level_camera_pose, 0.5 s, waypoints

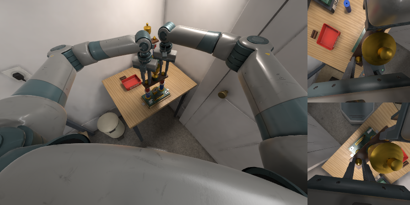R 65 513 538, 0 100 0, -96 0 29, 26. L -46 514 460, 0 100 0, 96 0 -28, 26. Base. Camera 730, 0 86 51, 100 0 0
R516628385500600500404500529026 L488628365500600500596500472026 B500500500

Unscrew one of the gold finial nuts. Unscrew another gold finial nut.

R516628385500600500422500563041 L489629365500600500578500437041
